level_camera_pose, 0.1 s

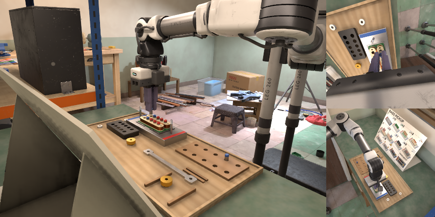R -34 238 718, 0 100 0, 77 0 64, 8. Camera 316, 0 32 95, 100 -1 0
R492560430500600500577500564008

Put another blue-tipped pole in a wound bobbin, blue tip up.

R492560430500600500577500564000
